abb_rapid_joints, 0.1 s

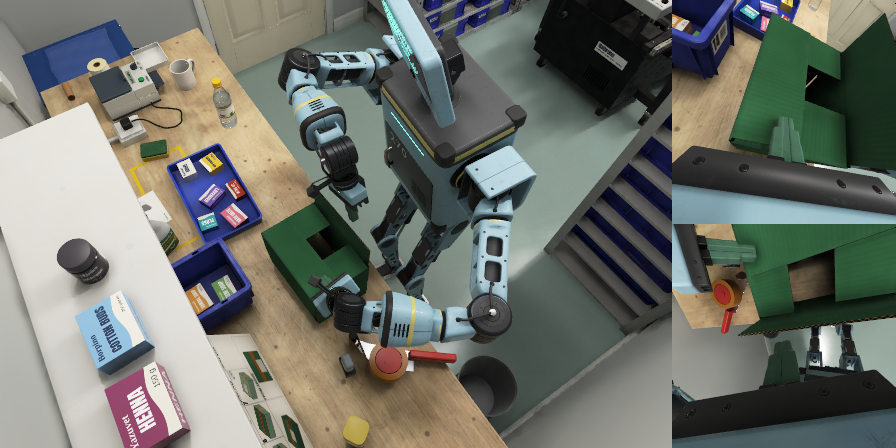R joints 123 2 -89 90 118 -76 79, 338 129 318, -4 28 -96, 15 -95 -28, 0. L joints 94 59 -84 94 129 -68 -49, 469 217 209, -3 -73 -68, -97 -15 20, 0. Torso joints 513. Base. Camera 638 676 1398, -20 -44 -87, -89 45 -2
T_ROB_R: MoveAbsJ [123.3,2.1,-89.1,89.8,117.6,-75.6,79.2], vmax, fine, tool0;
T_ROB_R: g_MoveTo 0.0;
T_ROB_L: MoveAbsJ [93.8,58.5,-84.1,93.6,129.0,-68.2,-48.7], vmax, fine, tool0;
T_ROB_L: g_MoveTo 0.0;
Set_torso [512.9];
Set_base [0.0,0.0,0.0];

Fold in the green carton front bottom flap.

T_ROB_R: MoveAbsJ [121.0,4.4,-89.6,97.4,114.9,-66.2,83.6], vmax, fine, tool0;
T_ROB_L: MoveAbsJ [93.2,57.9,-85.0,93.4,127.8,-67.9,-48.6], vmax, fine, tool0;
T_ROB_L: g_MoveTo 0.1;
Set_base [0.0,-0.1,0.0];
